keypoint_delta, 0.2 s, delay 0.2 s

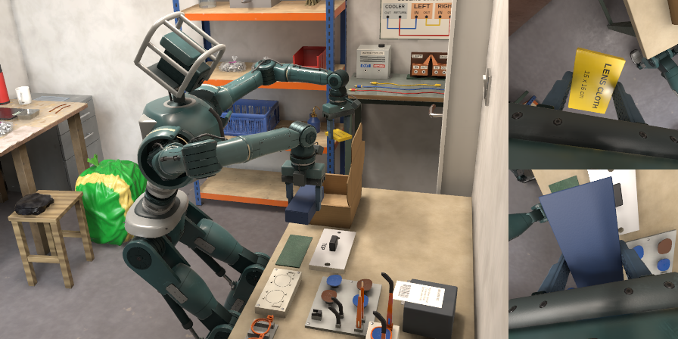R 94 759 1408, 1 100 1, 93 0 -36, 68. L 267 788 1998, 0 100 -1, -89 0 -46, 59. Base. Camera 940, -2 42 91, 100 6 0

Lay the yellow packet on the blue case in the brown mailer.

R501500500504500499496500502 L502501500502500503494500498 B485490521
